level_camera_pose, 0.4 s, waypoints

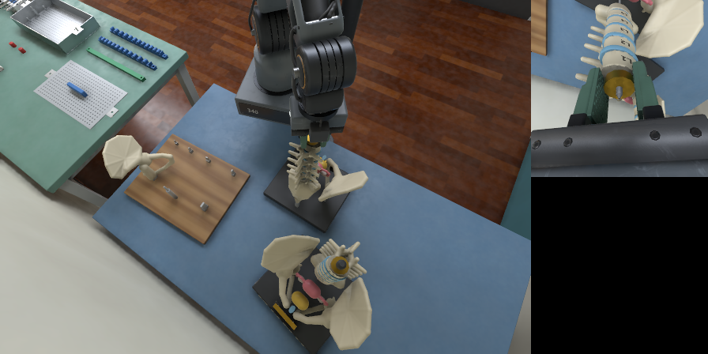R 63 483 302, 0 100 0, 100 0 3, 29. Base. Camera 868, -7 91 41, 100 7 0
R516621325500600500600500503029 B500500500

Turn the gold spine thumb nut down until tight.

R516620326499600500565501424000
